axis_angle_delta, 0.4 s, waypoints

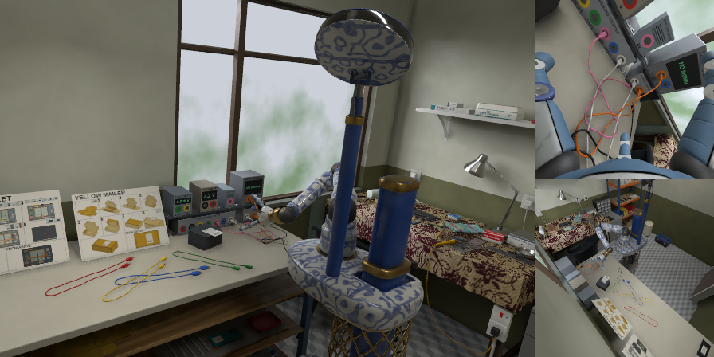R 579 25 128, 94 0 -34, 16 -88 45, 142, tips 0 -99 135, 89 51 133, -88 51 134. Base. Camera -876 1146 818, 75 -61 -26, -61 -79 9

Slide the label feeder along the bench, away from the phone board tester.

position: 4.4 2.8 3.5; rotation: 0.33 0.62 0.71 14.5; thumb: 0.0 0.3 0.3; index: -1.0 -0.6 0.6; middle: 0.9 -0.5 0.6
base: 0.0 0.0 0.0
